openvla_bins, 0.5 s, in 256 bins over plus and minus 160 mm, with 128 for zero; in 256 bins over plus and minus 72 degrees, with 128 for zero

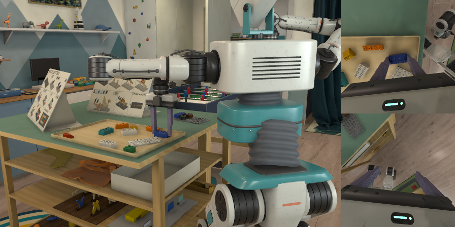R 458 -169 1478, 1 98 22, 98 -6 18, 128. L -36 79 1359, 2 98 21, 89 8 -45, 62. Base. Camera 394, -2 -98 -22

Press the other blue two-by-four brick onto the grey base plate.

128 128 128 128 128 128 255 141 84 145 128 116 125 102 128 128 128
